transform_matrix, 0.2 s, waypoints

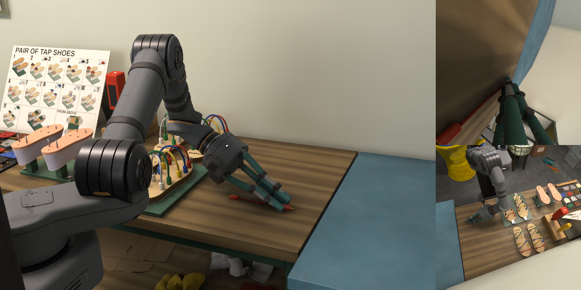R 524 -281 20, -11 -86 -49, 83 -36 44, 14. Base. Camera -460 -629 598, 82 42 -39, 43 -90 -6
matrix: 0.552 0.826 -0.113 0.524 0.359 -0.358 -0.862 -0.281 -0.753 0.435 -0.494 0.020; gripper: 0.014
base: 0.000 0.000 0.000

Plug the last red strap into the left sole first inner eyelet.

matrix: 0.590 0.798 -0.119 0.528 0.414 -0.426 -0.804 -0.262 -0.693 0.426 -0.582 0.086; gripper: 0.000
